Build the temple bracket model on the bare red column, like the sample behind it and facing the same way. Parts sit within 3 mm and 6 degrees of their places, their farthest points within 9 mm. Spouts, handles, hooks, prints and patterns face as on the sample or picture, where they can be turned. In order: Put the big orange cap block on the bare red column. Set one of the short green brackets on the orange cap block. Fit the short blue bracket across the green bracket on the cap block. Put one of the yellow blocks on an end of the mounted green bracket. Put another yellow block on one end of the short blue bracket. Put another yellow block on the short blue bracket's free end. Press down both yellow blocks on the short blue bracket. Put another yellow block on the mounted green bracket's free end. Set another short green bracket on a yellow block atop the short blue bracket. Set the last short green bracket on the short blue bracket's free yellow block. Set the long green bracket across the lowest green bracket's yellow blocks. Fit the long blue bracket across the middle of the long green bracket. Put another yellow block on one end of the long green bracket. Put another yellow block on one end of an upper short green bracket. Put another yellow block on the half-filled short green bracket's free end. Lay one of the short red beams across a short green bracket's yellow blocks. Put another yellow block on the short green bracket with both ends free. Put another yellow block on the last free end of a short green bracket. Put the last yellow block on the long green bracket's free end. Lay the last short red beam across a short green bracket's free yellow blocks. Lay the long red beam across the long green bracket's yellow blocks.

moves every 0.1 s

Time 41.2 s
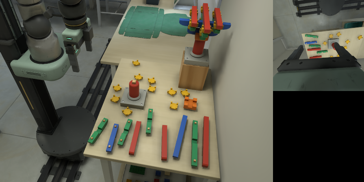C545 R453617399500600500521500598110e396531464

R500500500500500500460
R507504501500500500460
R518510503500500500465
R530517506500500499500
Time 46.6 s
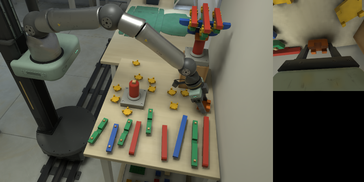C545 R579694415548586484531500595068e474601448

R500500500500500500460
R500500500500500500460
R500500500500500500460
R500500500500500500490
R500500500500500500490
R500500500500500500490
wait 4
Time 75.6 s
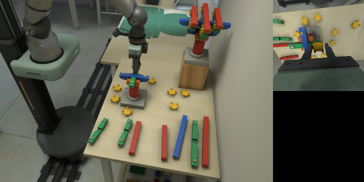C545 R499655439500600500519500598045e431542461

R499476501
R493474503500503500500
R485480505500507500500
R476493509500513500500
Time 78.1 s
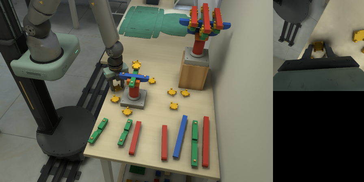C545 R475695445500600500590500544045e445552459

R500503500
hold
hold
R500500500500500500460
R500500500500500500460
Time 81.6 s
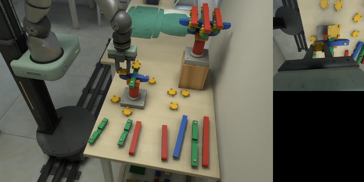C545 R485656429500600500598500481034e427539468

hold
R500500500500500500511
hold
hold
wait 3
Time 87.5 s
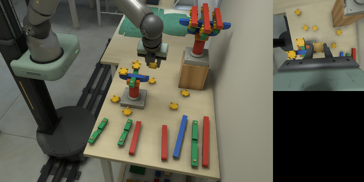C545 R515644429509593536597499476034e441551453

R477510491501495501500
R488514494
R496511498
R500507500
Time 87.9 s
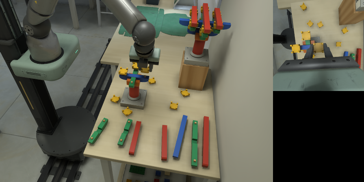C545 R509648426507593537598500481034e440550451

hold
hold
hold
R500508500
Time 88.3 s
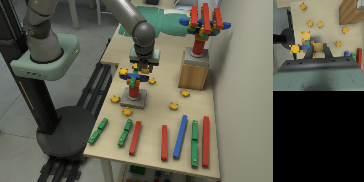C545 R509650426507593537598500481034e440551451

R500515500
R500513500
R500507500
R500503500
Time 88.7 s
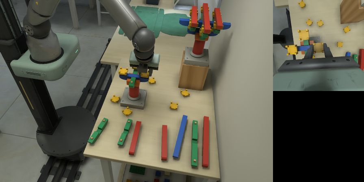C545 R509654426507593537598500481034e442552450

hold
hold
R500501500500499500511
hold
R500500500
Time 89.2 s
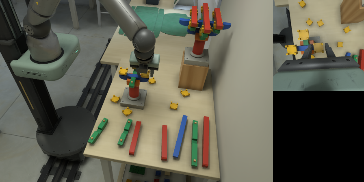C545 R509655426507593537598500482045e442553450

hold
hold
hold
R500489499500500500540
R499479498499500500500
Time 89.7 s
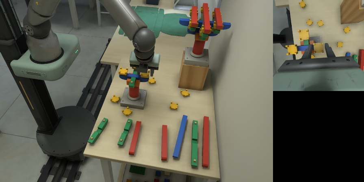C545 R509653426507593537598500482048e442552450

R497478499497500501500
R495482499494500501500
R489486500489500502500
R483490502486500503500
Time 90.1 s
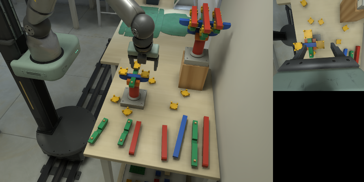C545 R506645426505596527598500481085e437547455

R481498504485500503500
R481505503485500503500
R485510502487500503500
R491512502490500502500
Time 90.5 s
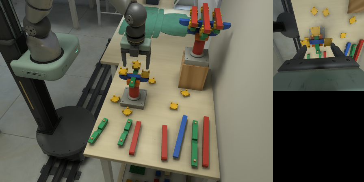C545 R499645427502600508598500482085e431541464

R496511501494500501500
R498510501
R499512500
R500513499
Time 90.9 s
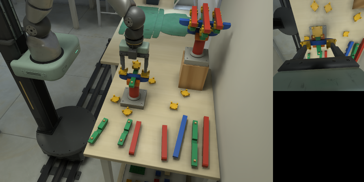C545 R497651427500600500598500481085e432542466

R500511500
R500509500
R499510501
R500513501
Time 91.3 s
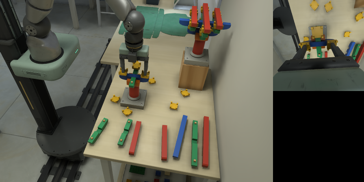C545 R497655427501600500598500481085e434543465

R500510501
R500508501
R500505501
R500502501500500500500
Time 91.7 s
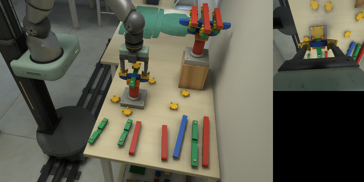C545 R497655427500600500598500481085e434543465

R500501501
hold
hold
R502488500500501500500
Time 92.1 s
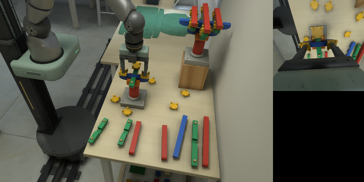C545 R497654427500600500598500481085e434543465

R506476501501502499500
R521473502502508496500
R538480502503515493500
R550496504505521490500
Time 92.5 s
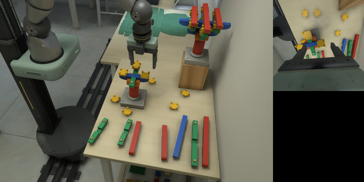C545 R509645428508600503593493465085e434543466

R555511506507526488500
R554527507509527488500
R550537507510527487500
R545542505512528487500
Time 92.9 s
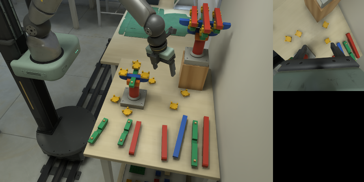C545 R529655431526596509573486433085e446552463

R541545505514527488500
R539546505515526489500
R536545505514524490500
R530539505511517492500
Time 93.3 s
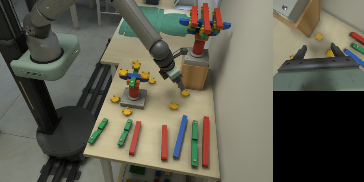C545 R549677434547587515537496407085e458565455

R523532504507510495500
R514522503504505498500
R508514503
R504506501
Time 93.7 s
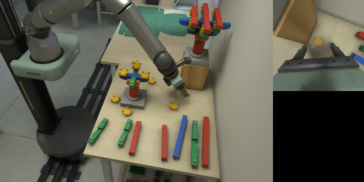C545 R554685435550585516530500405085e463574451

R501502500500500499500
hold
hold
R500500500500500500460
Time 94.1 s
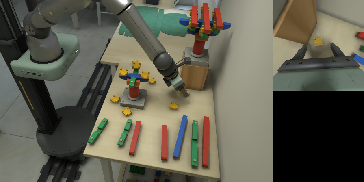C545 R554685435551585516530500405081e463574450

hold
hold
hold
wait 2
R505509502
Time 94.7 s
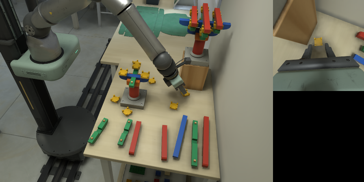C545 R554685435551585516530500405045e463574450

R510517504
R511519504
R509514503
R506510502
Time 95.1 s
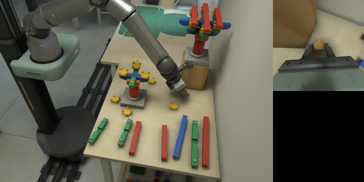C545 R559692436551585516530500405045e467581450

R504507502
R502503501
hold
hold
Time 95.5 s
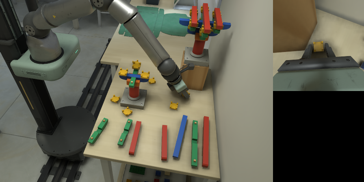C545 R560694437551585516530500405045e468583451

R500500500500500500460
R500500500500500500460
R500500500500500500463
hold
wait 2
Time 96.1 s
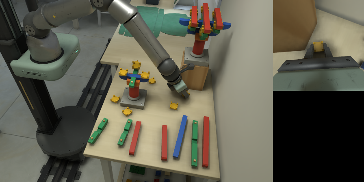C545 R560694437551585516530500405034e468583451

R494488498
R486475495
R478462492499497501500
R473456489498493502500
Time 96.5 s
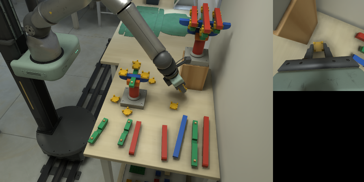C545 R553682434550585517533499406034e463574451

R470453487498486504500
R467454486497478506500
R464455485497473506500
R462456485499471504500
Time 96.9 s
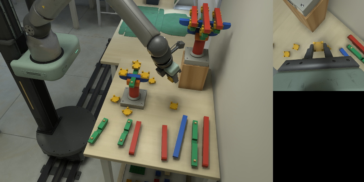C545 R538661428536589528563499422034e452561450

R460458485501471503500
R457461486502472502500
R452466486503471500500
R449472486504472499500
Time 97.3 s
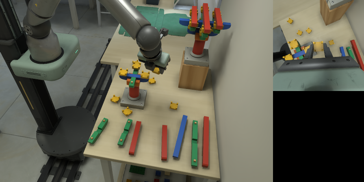C545 R518645422520588543590501456034e441554445

R446484487505475498500
R447496489505478498500
R457507490504486499500
R469515492502494500500
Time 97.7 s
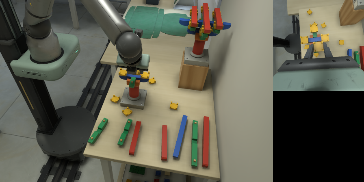C545 R499644417511585551598500480034e433550440

R483516495
R494513498
R499507499500500500500
R500502499
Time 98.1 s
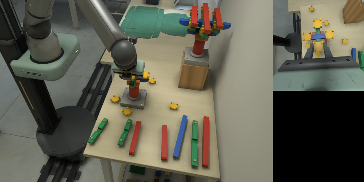C545 R494649416510585552598500481034e433551438

R500500500
hold
R500501500
R500508500
R501514500
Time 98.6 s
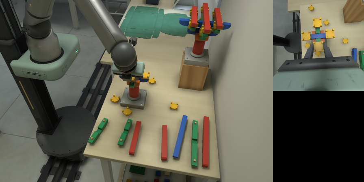C545 R494652416510585552598500481034e433552438

R501512500
R500508500
hold
hold
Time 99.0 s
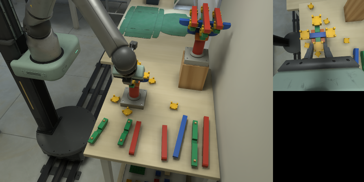C545 R495654416510585552598500481034e435553436

hold
R500500500500500500511
hold
hold
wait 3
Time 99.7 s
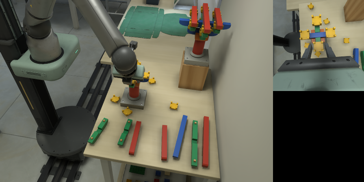C545 R495654416510585552598500481045e435553436

R499489493
R497479486
R492479479498501501500
R486487474495502502500
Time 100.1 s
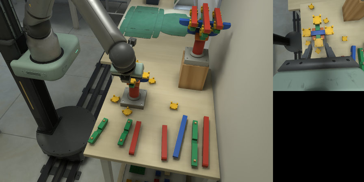C545 R493648410510585551598500481045e433552436

R478500469490503503500
R471514466486505504500
R468527470485506504500
R468534474484506505500
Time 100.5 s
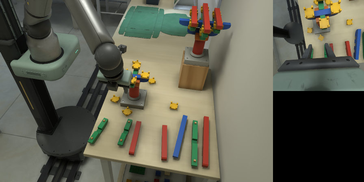C545 R481653396508594534596501473045e429549437

R470538477484506505500
R471541480485506505500
R473543483486507505500
R476542487487506504500
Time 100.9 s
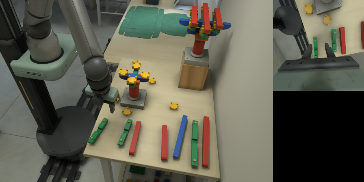C545 R468671387503599511593501464045e432551437

R481538490490504503500
R488531494494503502500
R494522497497502501500
R498513499
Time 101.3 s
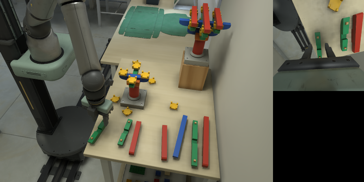C545 R462684384500600501591500459045e437556434

R500506500
hold
hold
hold
R500507500500500500487
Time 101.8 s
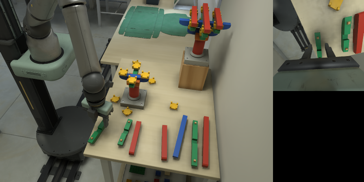C545 R462687384500600500591500459045e437557434

R500514500
R500515500
R500511500
R500508500
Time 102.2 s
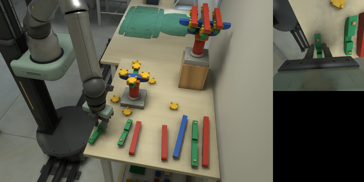C545 R462692384500600500591500459032e439560431

R501505500
R500503500
R500501500
hold
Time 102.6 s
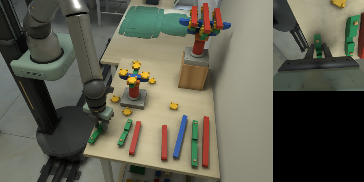C545 R462694384500600500591500459032e440561430

hold
R500500500500500500469
hold
hold
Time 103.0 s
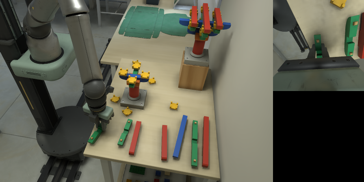C545 R462694384500600500591500459019e440561430

hold
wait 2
R500485501
R501470502
R504459509
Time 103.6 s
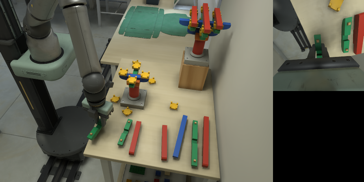C545 R462685385500600500591500459019e438557434

R508454517499499501500
R511453524498497501500
R512455527497496501500
R513458528497495501500
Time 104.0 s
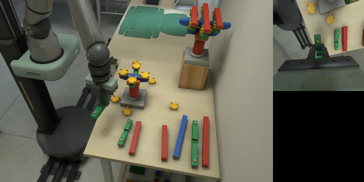C545 R467665396500600496593499463019e431545450

R515459530497494501500
R516459532498493501500
R517460532500493501500
R519463534502493501500
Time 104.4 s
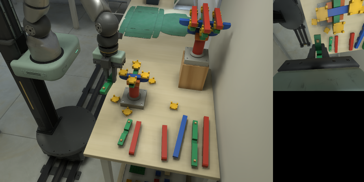C545 R475646410499600494596500473019e421537463

R521467537503494500500
R521477542504495499500
R520488544504495499500
R516501538503497500500
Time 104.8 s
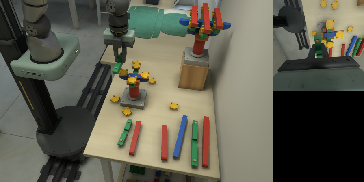C545 R484638429500600499598500481019e416535468

R511511530
R506515516
R502513506
R500507501500500499500
